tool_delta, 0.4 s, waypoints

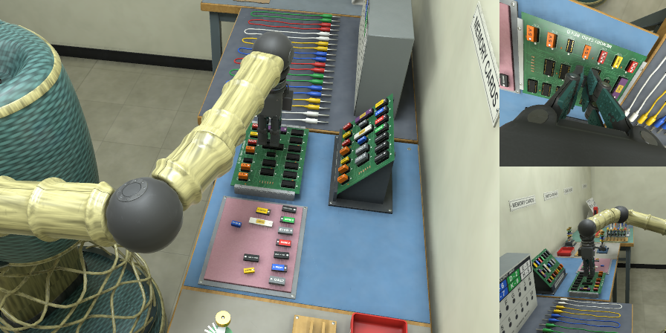R 46 835 970, -1 100 -1, 17 1 99, 10. Camera 911, 0 69 72, 100 0 0

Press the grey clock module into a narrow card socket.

R492552513499499500490
